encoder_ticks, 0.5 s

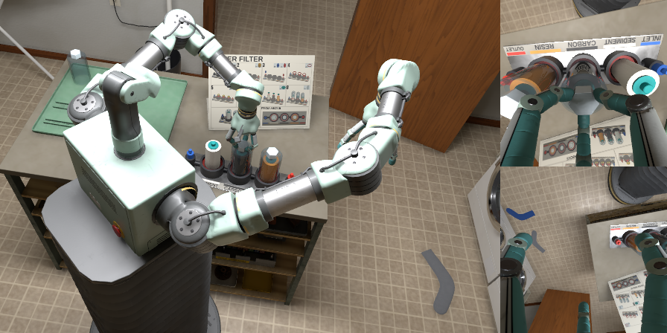R joints 117 31 -108 60 -111 122 74, 599 -285 435, 0 0 -100, 0 100 0, 142, tips 0 -82 147, 71 41 147, -71 41 147. L joints 104 19 -121 101 -102 74 -154, 482 80 185, 0 0 -100, -87 49 0, 30, tips 0 23 146, 20 -12 146, -20 -11 146. Torso joints 493. Base. Camera -267 -609 1321, 48 41 -78, 73 -68 9
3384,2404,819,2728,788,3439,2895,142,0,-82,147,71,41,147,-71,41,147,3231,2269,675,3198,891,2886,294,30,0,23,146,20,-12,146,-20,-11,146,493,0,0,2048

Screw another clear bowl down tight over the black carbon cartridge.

3383,2404,819,2729,788,3439,2895,142,0,-82,147,71,41,147,-71,41,147,3232,2267,675,3197,893,2886,278,37,0,27,147,24,-13,147,-23,-14,146,493,0,0,2048
